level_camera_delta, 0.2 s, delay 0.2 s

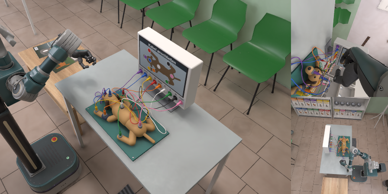R -326 1017 1180, 59 42 -69, 75 2 66, 12, tips 18 27 106, 17 66 108, 6 43 74, -10 40 66, -22 39 60. Base. Camera 1209, 0 74 67, 100 0 0

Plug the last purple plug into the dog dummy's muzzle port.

R491487515500500500501t500500500i500500500m500501499r500500500l500499500 B500500500
